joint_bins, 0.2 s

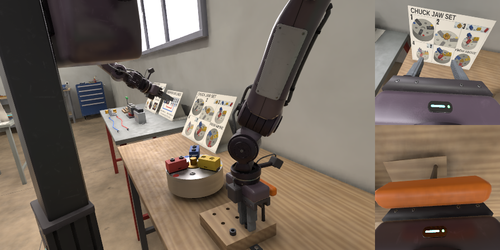R joints 55 67 -125 104 -23 -26 -48, 222 -328 831, 0 1 -100, -31 -95 -1, 21. L joints 87 82 -132 106 11 -14 -95, 540 373 1060, 81 -14 -57, -18 -98 0, 70. Torso joints 935. Base. Camera -198 -628 1232, 63 73 -26, 74 -67 -10

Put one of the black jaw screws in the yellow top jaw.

128 128 128 128 128 128 128 0 128 128 128 128 128 128 128 162 128 128 128 128
